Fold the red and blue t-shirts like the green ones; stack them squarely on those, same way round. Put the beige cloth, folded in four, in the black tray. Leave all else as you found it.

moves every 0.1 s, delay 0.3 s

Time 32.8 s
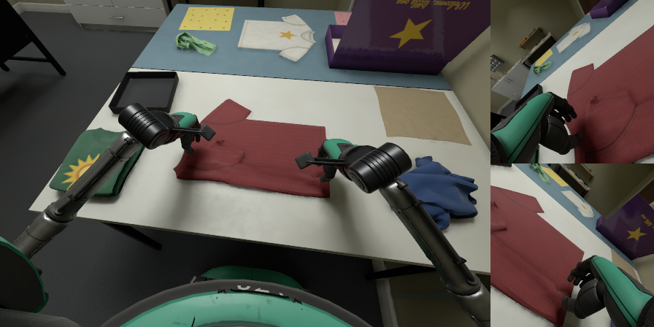C558 R546613316500600503512497599029t515525624i521569625m504569625r488569622l472571609e591593222 L462613337500600504488503401029t515475625i521432625m504431625r487431622l473429609e401588250 E506551

R509496539 L519496548
R509497539 L518497548
R508498537 L517498546
R507499534 L515498543
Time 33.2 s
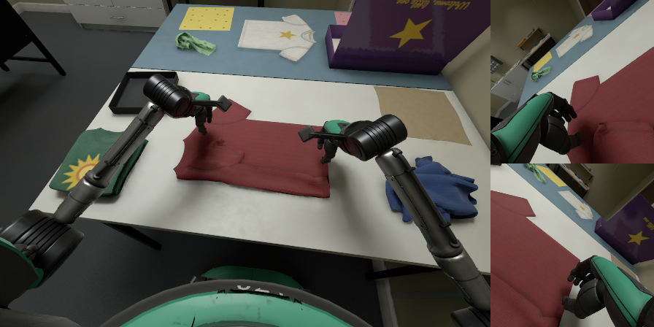C558 R549612329500600503512497599029t515525624i521569625m504569625r488569622l472571609e588593233 L470612354499600503487503401029t515475625i521432625m504431625r487431622l473429609e412589264 E506551

R505500529 L513499539
R505501526 L510501534
R504503524 L509504531
R504505521 L507505528
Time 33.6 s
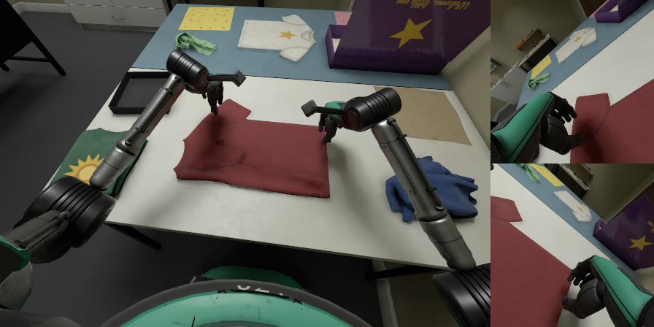C558 R552611344499600503512497599029t515525624i521569625m504569625r488569622l472571609e585591244 L476611372499600503487503401029t515475625i521432625m504431625r487431622l473429609e424585278 E506551

R503506519 L507506526
R503506517 L505507523
R503506515 L505506520500499499500
R502504511 L503504515
